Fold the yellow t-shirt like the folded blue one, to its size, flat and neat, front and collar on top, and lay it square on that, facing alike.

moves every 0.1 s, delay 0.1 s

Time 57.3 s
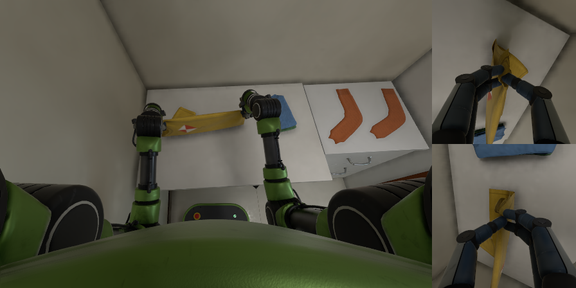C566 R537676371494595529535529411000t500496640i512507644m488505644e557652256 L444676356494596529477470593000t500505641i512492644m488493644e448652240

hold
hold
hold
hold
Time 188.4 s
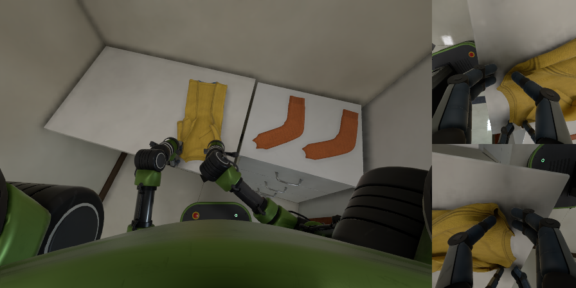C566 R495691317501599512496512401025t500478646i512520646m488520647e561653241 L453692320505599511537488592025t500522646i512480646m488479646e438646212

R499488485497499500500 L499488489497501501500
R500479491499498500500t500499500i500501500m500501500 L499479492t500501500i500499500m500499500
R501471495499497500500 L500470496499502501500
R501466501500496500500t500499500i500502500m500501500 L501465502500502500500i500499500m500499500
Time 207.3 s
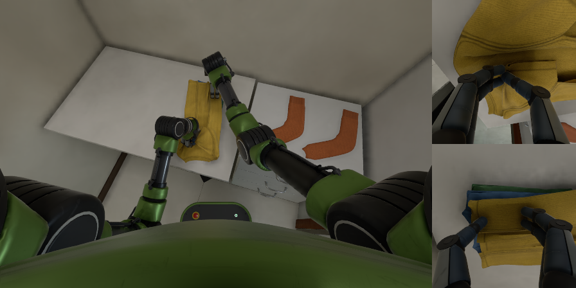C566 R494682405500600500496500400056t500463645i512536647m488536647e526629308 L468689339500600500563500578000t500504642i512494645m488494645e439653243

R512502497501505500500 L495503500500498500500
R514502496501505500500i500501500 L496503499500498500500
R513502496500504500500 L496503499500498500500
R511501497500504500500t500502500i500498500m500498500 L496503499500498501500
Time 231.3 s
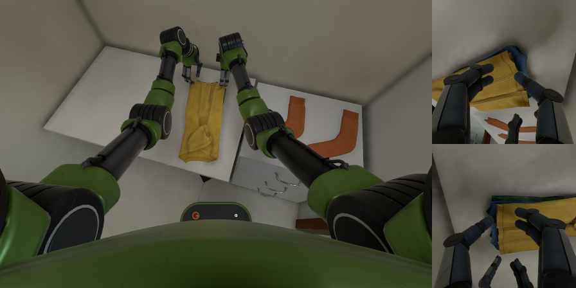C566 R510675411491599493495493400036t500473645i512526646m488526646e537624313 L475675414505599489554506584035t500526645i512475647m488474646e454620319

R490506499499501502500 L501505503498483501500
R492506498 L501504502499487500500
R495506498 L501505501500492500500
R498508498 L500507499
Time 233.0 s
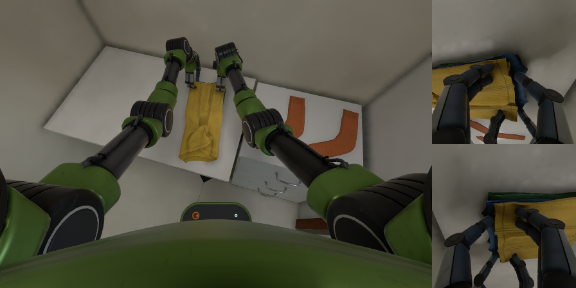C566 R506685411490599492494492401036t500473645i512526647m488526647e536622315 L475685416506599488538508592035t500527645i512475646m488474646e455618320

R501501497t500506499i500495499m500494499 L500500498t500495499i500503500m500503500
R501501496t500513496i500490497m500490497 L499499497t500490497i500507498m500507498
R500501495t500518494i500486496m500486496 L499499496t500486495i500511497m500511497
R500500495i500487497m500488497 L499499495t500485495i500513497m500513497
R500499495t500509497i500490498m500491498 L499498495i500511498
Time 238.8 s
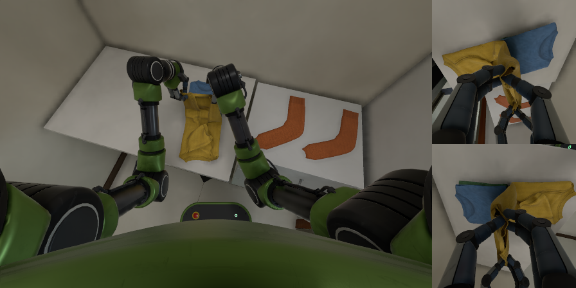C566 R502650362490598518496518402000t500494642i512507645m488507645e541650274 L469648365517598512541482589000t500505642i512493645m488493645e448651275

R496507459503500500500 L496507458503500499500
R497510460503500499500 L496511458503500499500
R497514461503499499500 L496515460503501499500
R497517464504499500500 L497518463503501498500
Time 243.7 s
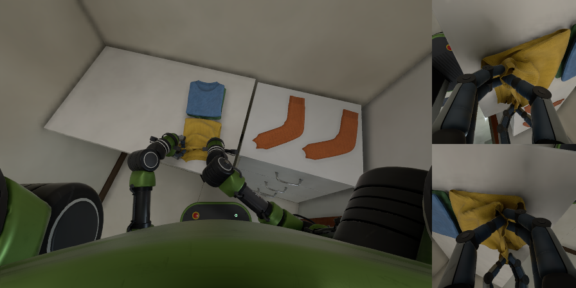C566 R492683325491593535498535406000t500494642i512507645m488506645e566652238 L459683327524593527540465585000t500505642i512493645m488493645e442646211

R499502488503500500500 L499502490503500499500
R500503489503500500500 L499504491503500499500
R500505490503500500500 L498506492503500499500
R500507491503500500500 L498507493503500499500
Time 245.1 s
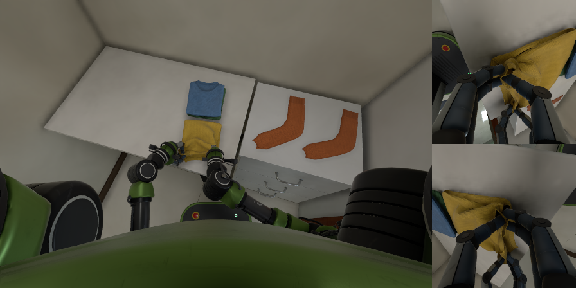C566 R492687319491591541498541409000t500494642i512507645m488506645e571651238 L458687323526591533539459582000t500505642i512493645m488493645e444642204

R501502504492500500500 L501501503493500503500
R500502506489500500500 L501502505491500504500
R500502506489500501500 L501502506490500505500
R499500504490500501500t500507498i500494498m500495498 L500501504491500505500t500495498i500505498m500506498
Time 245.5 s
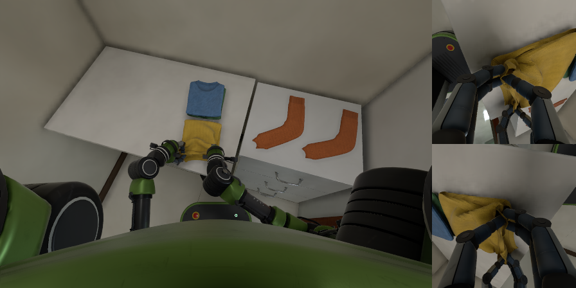C566 R492688320491594533498533406000t500494642i512507645m488506645e567651238 L458688324524594526540466585000t500505642i512493645m488493645e442645209

R500500501493500500500t500497501i500503500m500503500 L500500501493500504500t500504501i500497500m500498500
R500499499494500500500t500491503i500508502m500508502 L500499498495500503500t500510503i500492501m500493501
R500499498495499500500t500490503m500508502 L500499497495500502500t500511504i500491502m500492502
R500499498495500500500t500487502i500510501m500510501 L500499497496500502500t500513503i500490502m500489502
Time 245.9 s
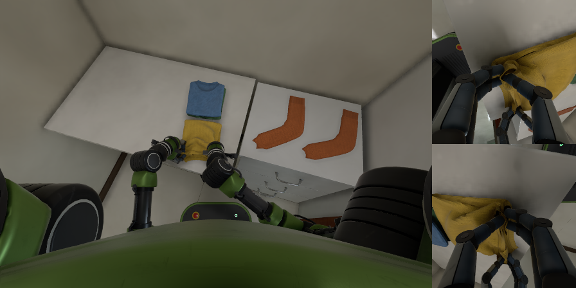C566 R492688320490596525498525403006t500488644i512512646m488511646e565652238 L458688324520596518542475587006t500511644i512489645m488489646e440646212

R500499497495500500500t500494500i500505500m500505500 L500499498496500502500t500506501i500494501m500494501
R500499497495500500500t500492500i500508500m500508500 L500499498496500502500t500508500i500493500m500492500
R500499497496500500500t500497500i500504500m500504500 L500498498496500502500t500503500i500497500m500497500
R501496498t500495500i500505500m500506500 L499496498t500505500i500495500m500495500
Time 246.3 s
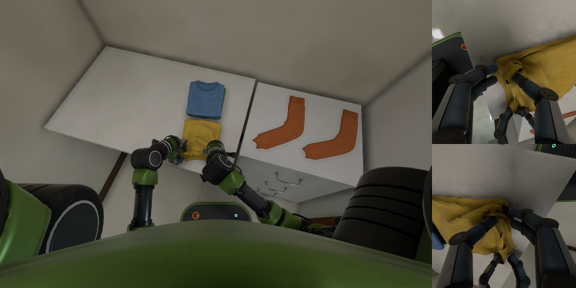C566 R492688320490598520498519402025t500478645i512520647m488520647e563652239 L458688323518597514542480588025t500522646i512480647m488480647e440647214

R502494498500499499500t500496500i500504500m500504500 L499494498500499501500
R502490499502499498500t500496500i500505500m500505500 L499491498502499501500t500505500i500495500m500495500
R503489499503499498500t500496500i500504500m500504500 L499489498504498501500t500503500
R503487499504499497500t500496500i500504500m500504500 L498487499504498501500t500504500i500495500m500496500
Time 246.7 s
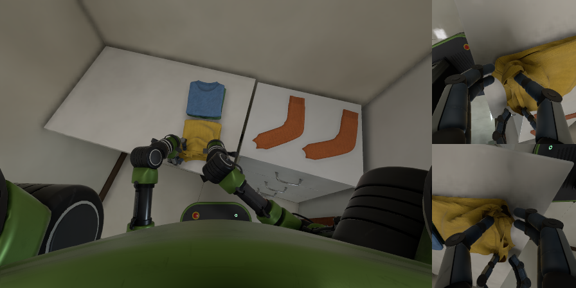C566 R492686319491598519499519402034t500474645i512525647m488524647e563652239 L458686323516598513542481589033t500526646i512476647m488476647e439647214

R503487498504499497500t500496500i500504500m500504500 L498487499505498501500m500497500
R502488498 L498488499504499501500t500503500i500496500m500496500
R502490499503499498500 L499490499504499501500i500498500
L499493500
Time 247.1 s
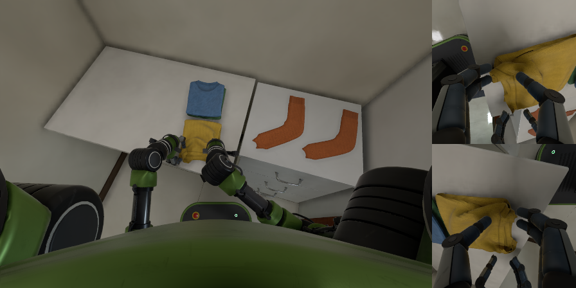C566 R493682319494597523500523403043t500469645i512530647m488529647e564652239 L457682323515597519540477589042t500530646i512471647m488471647e439646211

R501496500
hold
hold
hold
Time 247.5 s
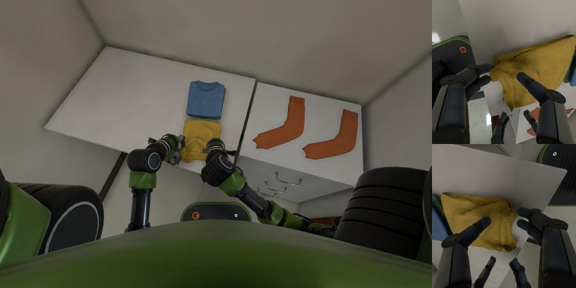C566 R493681319494597524501524403044t500469645i512530647m488530647e564652239 L457681323514597520540475588044t500531646i512470647m488470647e439646211

R500498504 L503497503
R498495509500500501500 L506495508500500499500
R496493518 L511493515499501498500
R495491525500499502500 L515493522
R494492530500499502500 L517494527499501498500
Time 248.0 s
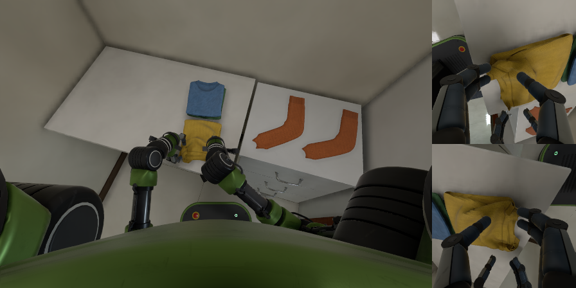C566 R492679323494597524501524403044t500469645i512530647m488530647e560653241 L459679326515597520540475588044t500531646i512470647m488470647e438648216

R495494532500499503500 L517495528499500498500
R495497532 L515497529499500497500
R495499532500500503500 L514499530499501497500
R495503533500500503500 L513502532
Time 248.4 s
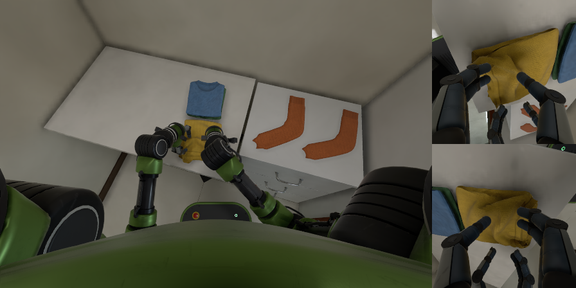C566 R491678333491597524502524403044t500469645i512530647m488530647e554653246 L464678335518597519540476589044t500531646i512470647m488470647e438651228

R495508533501499503500 L512507533499501498500
R497514526501499503500 L509512526499500498500
R498518516 L506517518499500497500
R499519506501500502500 L503518508
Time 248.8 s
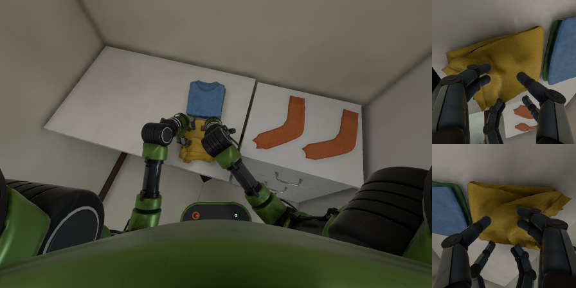C566 R489681343488596524502524403044t500469645i512530647m488530647e550654249 L468681344520596517540476589044t500531646i512470647m488470647e439653237

R500518500 L501517501
R501513496500500501500 L500512496
R501507493 L498507492
R501503490500500500500 L497503489
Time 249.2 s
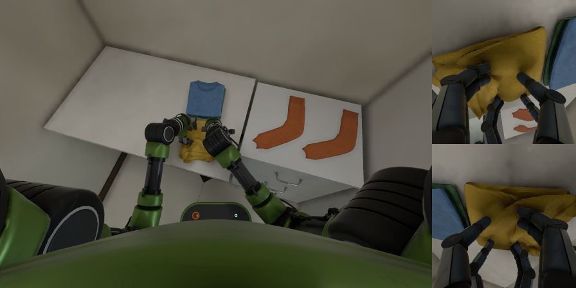C566 R489686343486596524501524403044t500469645i512530647m488530647e551654248 L468686345522596517540476589044t500531646i512470647m488470647e439653236

R501501486500500499500 L495502485501500501500
R502501482500500498500 L494501481501500502500
R503501479500500498500 L493501478501500502500
R504501478500501498500 L492501478501500502500
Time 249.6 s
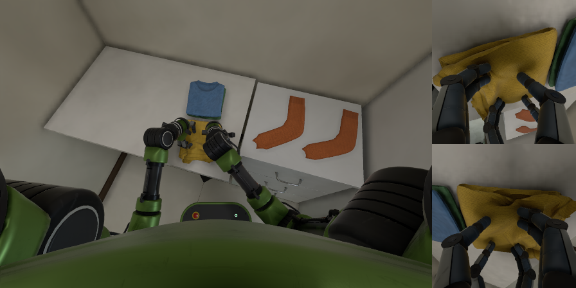C566 R489687339487596524501524403044t500469645i512530647m488530647e554653245 L466687341521596517540475588044t500531646i512470647m488470647e438652230

R505501478500501498500 L491501478
R506502478 L490502478501499502500
R507501478500500498500 L489502478501499502500
R507502478500500498500 L489502478501499502500
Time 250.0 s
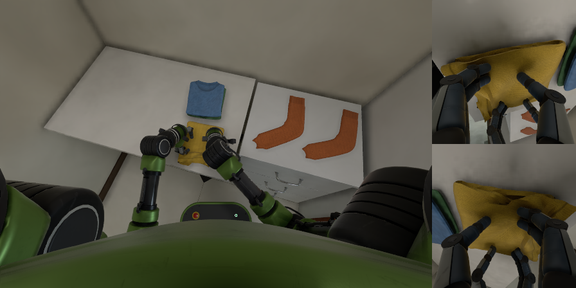C566 R491687332489596524501524403044t500469645i512530647m488530647e558653242 L464687334519596518540475588044t500531646i512470647m488470647e438650222

R507502479500500498500 L488501478501500502500
R506502478500501498500i500501500 L489501478501500502500
R506501479500501498500 L489501479501500502500
R505501479500501498500 L490501479500499502500
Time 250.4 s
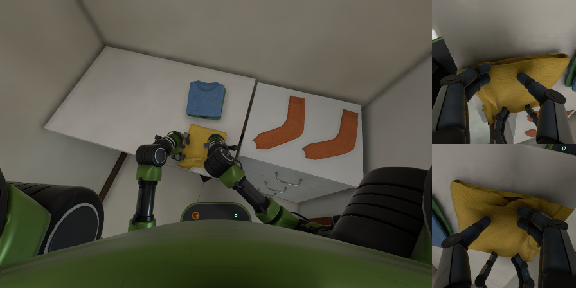C566 R493688326492597524501524403044t500469645i512530647m488529647e562652239 L460688327517597520540475588044t500531646i512470647m488470647e438647214

R504501481500500498500m500501500 L491501481500499502500
R502501484500500498500 L493501484
R502501488 L495501488
L497500492501500501500
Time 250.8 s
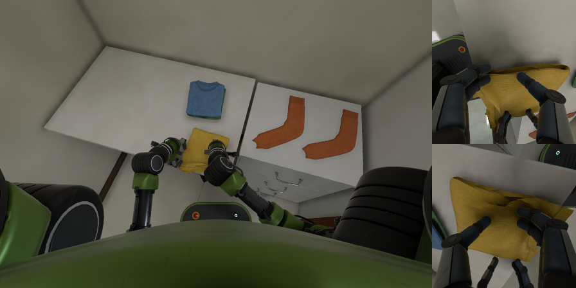C566 R494688320494597524501525403044t500469645i512530647m488529646e566652238 L457688322515597520540476588044t500531646i512470647m488470647e439645209

R501500496 L499500496
Rm500502500
hold
R500500499
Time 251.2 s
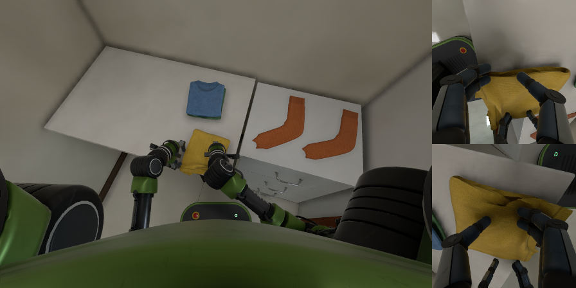C566 R494688319494597524501524403044t500469645i512530647m488530646e566652238 L456688320514597521540475588044t500531646i512470647m488470647e439644207

hold
Rm500502501
hold
R500500500 L499497500
R500501502 L497492500
R499501504m500501500 L496486500
R499500506 L495482500
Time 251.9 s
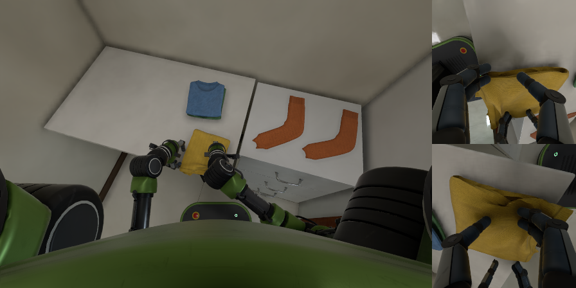C566 R494688319494597524501524403044t500469645i512530647m488531647e566652238 L456687320514597521540475588044t500531646i512470647m488470647e439644207

R498500509500499500500 L495480500
R498500513 L495480500
R497500516500498500500 L496484500
R497500518m500499500 L498490502
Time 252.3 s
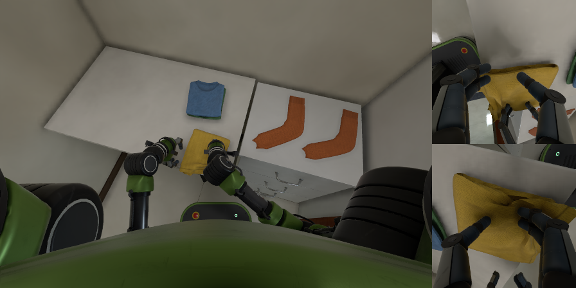C566 R494688323494597524503524403045t500469645i512531647m488531647e563652239 L454680320514597521540475588044t500531646i512470647m488470647e441645208

R497499518500498500500 L500495504
R497499518501498500500 L502498505
R498500518501498500500i500499500 L503499506
R497500518501498500500 L503499506
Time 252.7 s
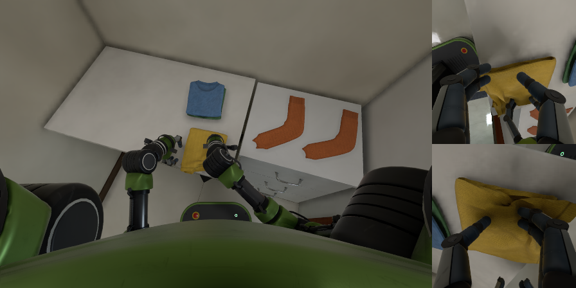C566 R493689329494597524505524403045t500469645i512531647m488531647e560653241 L454679322515597521540475588044t500531646i512470647m488470647e441645210

R497499519500498500500 L503499506
R497500519500498500500 L503499507
R498500517500498500500 L503499506
R498500513 L502499505
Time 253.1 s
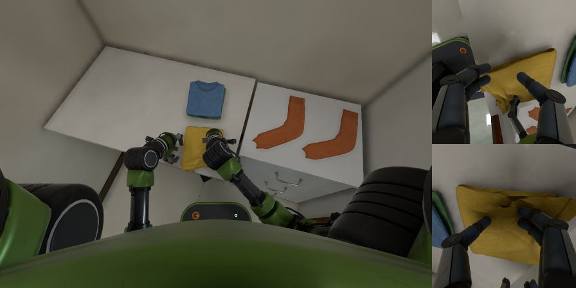C566 R492688335493597524507524403044t500469645i512530647m488531647e556653244 L455679324514597521540475588044t500531646i512470647m488470647e440646213

R499497508 L502499503
R499492504 L501499502
R500486501 L501499501500500500500
R501481498500501500500
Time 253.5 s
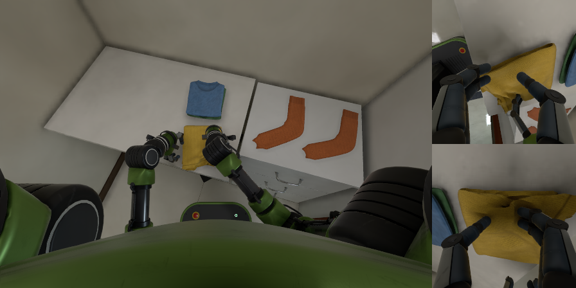C566 R491687337493597524507524403044t500469645i512530647m488531647e554653245 L456679325514597521540475588044t500531646i512470647m488470647e440647214

R502480495500502500500
R502483492500503500500
R502487488
R503490484500502500500
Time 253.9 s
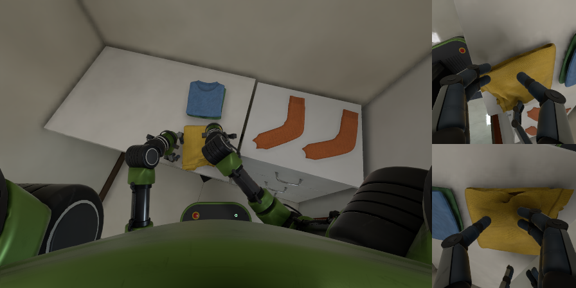C566 R492681335494597524505524403044t500469645i512530647m488530647e555653245 L456679325515597520540475588044t500531646i512470647m488470647e440647214

R504493479500502500500
R504494474500503500500
R504496473
R504498475500502500500
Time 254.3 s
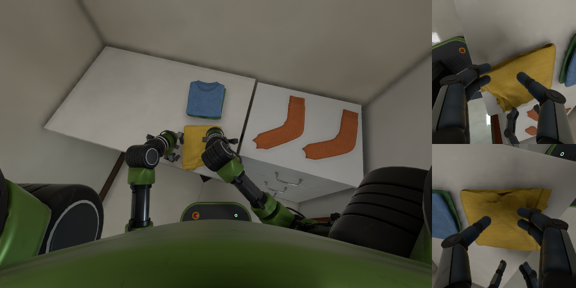C566 R493679328494597524503524403044t500469645i512530647m488530647e559653242 L456679325515597520540475588044t500531646i512470647m488470647e440647214

R503499481
R502499489500501500500
hold
R500499498
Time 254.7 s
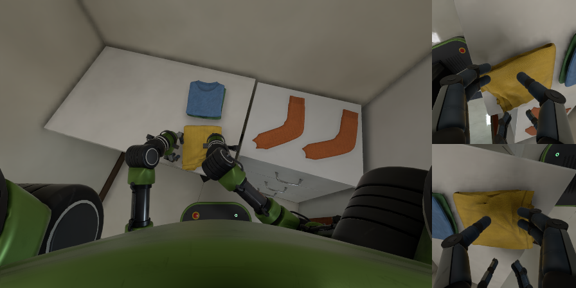C566 R493679323495597524501524403044t500469645i512530647m488530647e561653241 L456679325514597521540475588044t500531646i512470647m488470647e440647214

R500500499
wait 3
R503500496501499500500 L501500494501500500500
R507500492502497500500t500501500i500499500m500499500 L503500487502499500500m500501500
R512500486504495500500 L505501478503499499500
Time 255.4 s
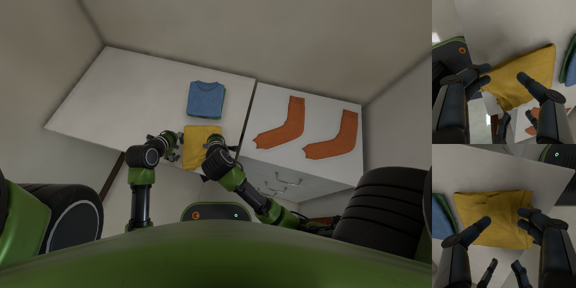C566 R494679323495597525502525403044t500469645i512530647m488530647e563652239 L456679325515597521540475588044t500531646i512470647m488470647e440646212

R515501482505494500500 L507502471505498499500t500499500i500501500
R516502480506493500500m500499500 L507502469506498499500
R515503481506492500500 L507503470507497499500m500501500
R512504486507492499500t500501500i500499500m500499500 L506505475506497499500i500501500
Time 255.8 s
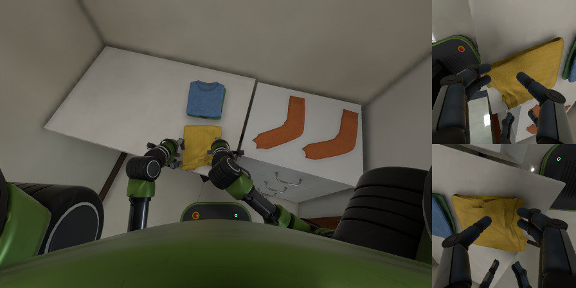C566 R498679317493595529508530405043t500470645i512529647m488529647e572650233 L458680316515595526538470588042t500530646i512471647m488471647e436640199

R509506490507492499500 L505506481506497499500t500498500
R505508494507492499500t500504499i500497499m500496499 L503508487507497499500t500499500i500501500m500501500
R503511496506492500500t500501500i500499500m500499500 L502511492507498499500t500499500
R501516498506492500500t500504499i500497499m500496499 L501516496507498499500i500501500m500501500
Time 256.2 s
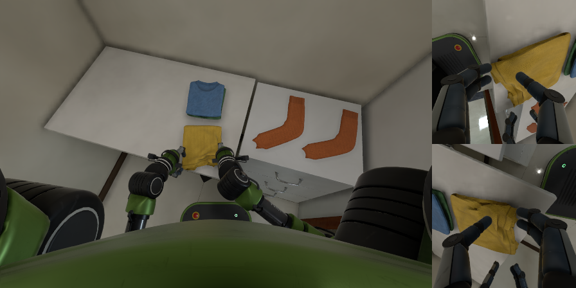C566 R501681315491593536517537409038t500472645i512528646m488527646e579647229 L459682311515593533534463586040t500529646i512472647m488471647e430633192

R501520498506492500500t500499500i500500501m500500501 L500521498506498499500
R501519499505493500500m500501500 L500521499505498499500
R501516500504495500500t500498501m500501500 L500518499504498499500
R500510502503497500500 L500512502
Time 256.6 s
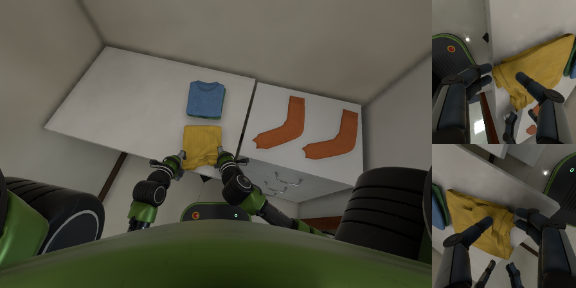C566 R501687314488591541524542413038t500472645i512527647m488527647e583645227 L459688310515591540532458585039t500529646i512472647m488472647e428632190

R500506505 L500506505
R500502508 L499502508
R500501510 L499501510
R500500511 L499500510
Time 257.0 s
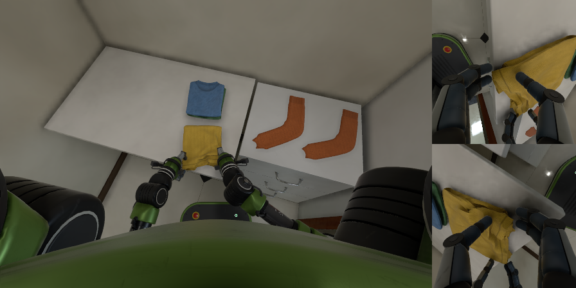C566 R501689316487590542526544414039t500471646i512527647m488527646e582645226 L459690312515590541531456584039t500529646i512472647m488472647e429633191

R500500511 L500500511
R499500510 L500500510
R500500508 L500500509
R500500505
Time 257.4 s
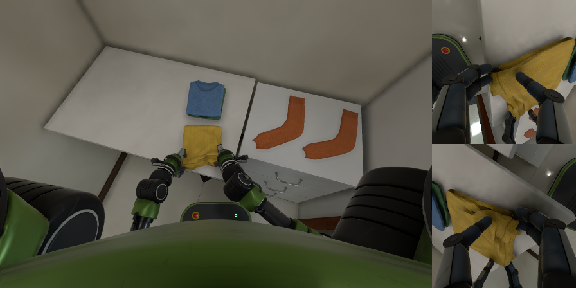C566 R501689319487590542526544414039t500471646i512527647m488527646e579646226 L459690315515590541531456584039t500529646i512472647m488472647e430635194

R500500503
hold
hold
hold
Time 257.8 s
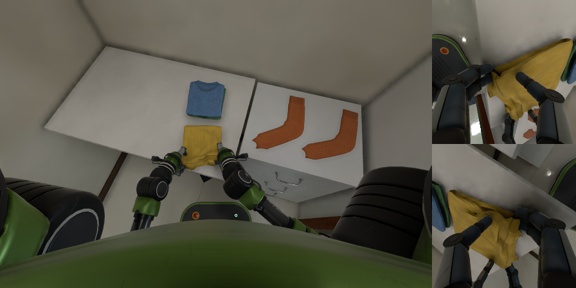C566 R501689320487590542526544414039t500471646i512527647m488527646e578646226 L459690316515590541531456584039t500529646i512472647m488472647e431636194

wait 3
R500500500
hold
hold
R499501500497499499500t500501500i500499500m500499500 L500500500498500501500t500499500i500501500m500502500
R499502500495498498500m500500501 L501501500495500502500m500501500
R498503501492497497500t500506499i500495499m500496500 L501502500492501503500t500495498i500504499m500504499
R498504500490496496500t500513496i500490497m500491497 L500503500490501504500t500497500i500503500m500503500
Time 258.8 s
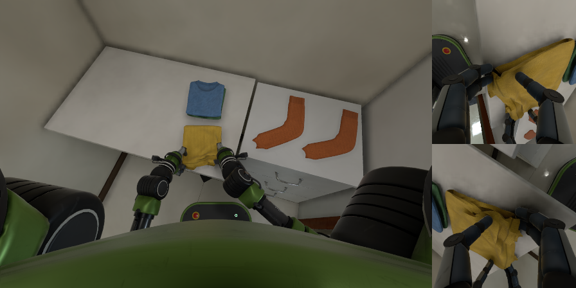C566 R501690320488592538528540413036t500473646i512526647m488526647e576647226 L459690316514592537532460586036t500527645i512474646m488474647e430637196

R498505500488495496500t500519493i500484495m500485495 L500504500488501505500t500494499i500504499m500505499
R498505500488495496500t500515495i500487497 L500504500488500505500t500489497i500508498m500509498
R498505500489496496500t500505499i500494499m500494499 L501503500489500504500t500483494i500513496m500514496
R498504500490497497500t500499502i500500501m500499501 L501502500491500503500t500486495i500512497
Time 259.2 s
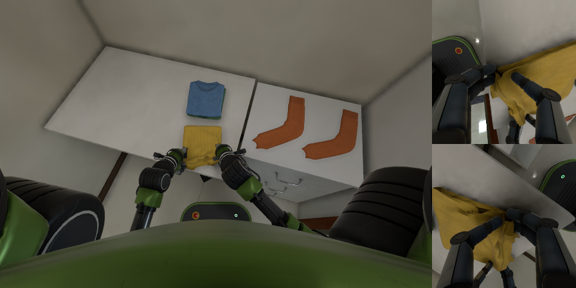C566 R500692320491596526534527410005t500490640i512511643m488513643e571649228 L459692316509596526535473590016t500515642i512482644m488483645e430640201

R499503500495498498500t500495503i500503502m500502502 L501502500495500502500t500493498i500507499m500507498
R499502501500498500500t500493504i500506503m500504503 L500502500500500500500t500499501i500502501m500502500
R499501501503499501500t500492503i500507502m500505502 L500501501503500499500t500503503i500499502m500500502
R499501501505500502500t500495502i500503501 L500501501505500498500i500498502m500499502
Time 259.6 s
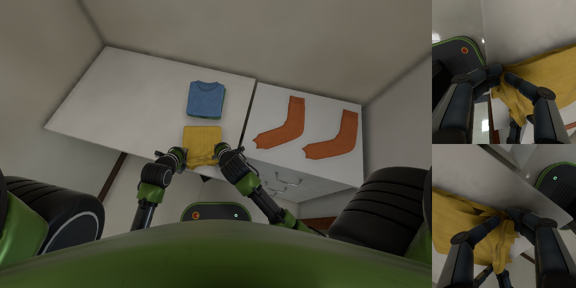C566 R500692320491597522536524410016t500483644i512517646m488517646e569649229 L460692316509597523535476590005t500510642i512488644m488488644e430641203

R499501501506500503500t500502500i500498500m500499500 L501501501506500498500
R500501501506500503500t500508498i500493499m500494499 L501501502506500498500t500500501i500501500m500501500
R500502502506500502500t500515494i500488496m500489496 L501501502506500498500t500499500m500502500
R499501502506500502500t500518492i500485495m500486495 L501501502506500498500t500497499i500503499m500503499
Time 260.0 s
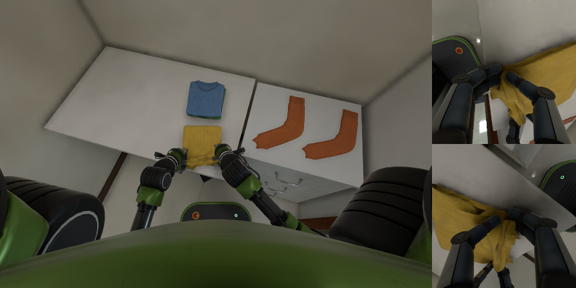C566 R500693321489595528535531412006t500489643i512512645m488513645e572649227 L460693317511595529534469589006t500511643i512487645m488488645e430640201

R499501502506500502500t500514493i500488495m500488495 L501501502506500498500t500490496i500508497m500508497
R499501501506500502500t500511495m500489497 L501501502506500498500t500485493i500512495m500512495
R500501501504500502500i500493497 Li500511496m500512496
Ri500494498m500488496 Lt500489495m500512496
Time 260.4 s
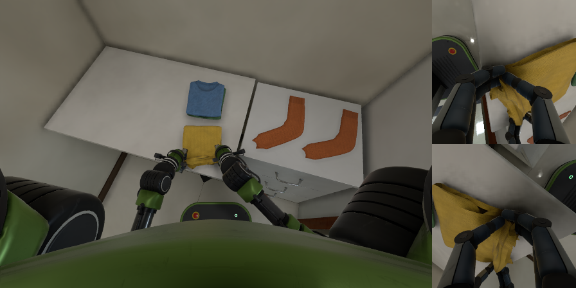C566 R499693322487593534535537414000t500494641i512505642m488511645e573648226 L460693317513593535534463587000t500505641i512496642m488490644e430639199

Rt500511495i500494498 L500500500
Ri500494498 Lt500489495i500506498m500512495
Ri500493497m500487495 Lm500513495
hold
Rt500512495
Lt500488494
Li500506497
Rt500512494i500493497m500486494 Lm500514494
hold
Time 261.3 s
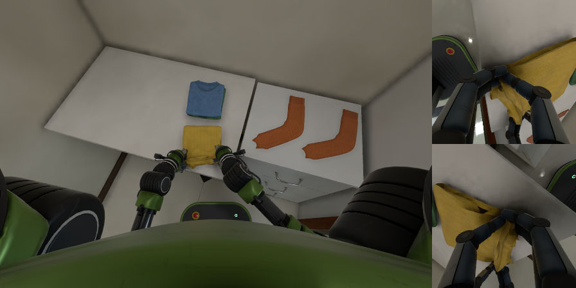C566 R499693322486593535534538414000t500494642i512504644m488511645e574648226 L460693317513593535534462586000t500504641i512497643m488491645e430638199

Ri500492497
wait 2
Rm500485494
hold
R500498500 L500499501
R500496501t500513493 L500496501
R500492501 L500493502
R500489502t500513494 L500489502
R500486502499501500500 L500486503
